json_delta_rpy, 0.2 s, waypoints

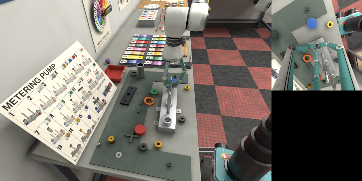R 466 -23 67, 0 0 -100, -70 72 0, 15, tips 0 -11 197, 14 5 199, -14 6 199. Base. Camera 374 560 550, 32 -68 -66, -93 -36 -7

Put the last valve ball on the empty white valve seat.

{"arm": {"position": {"x": -0.3, "y": 0.0, "z": 16.4}, "rotation": {"roll": -0.3, "pitch": -0.5, "yaw": 0.7}, "grip": 0.12, "thumb": {"thumb_x": 0.0, "thumb_y": -5.0, "thumb_z": 1.6}, "index": {"index_x": 0.9, "index_y": 1.9, "index_z": 0.0}, "middle": {"middle_x": -1.2, "middle_y": 1.1, "middle_z": 0.0}}}
